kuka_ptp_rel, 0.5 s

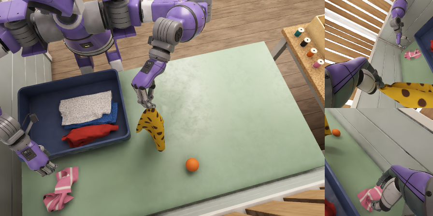R joints 130 61 -105 110 74 -52 35, 548 -203 173, 0 1 -100, 93 37 0, 42, tips 15 18 124, 21 75 125, 4 75 125, -12 76 122. L joints 139 75 -77 119 98 -56 -20, 498 212 406, 57 0 -82, -41 87 -28, 0, tips 11 -48 121, 21 -44 123, 2 -51 126, -12 -47 121. Torso joints 406. Base. Camera 771 187 1040, -36 9 -93, 24 97 1

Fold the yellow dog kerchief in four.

R: PTP_REL {A1 0.00, A2 -0.06, A3 0.00, A4 -0.01, A5 -0.03, A6 -0.03, A7 0.06}
R: GRIP(42.7)
L: PTP_REL {A1 -0.03, A2 0.05, A3 0.00, A4 -0.04, A5 0.06, A6 0.02, A7 -0.10}
SET_base({forward 0.0, left 15.4, turn_left 0.00})
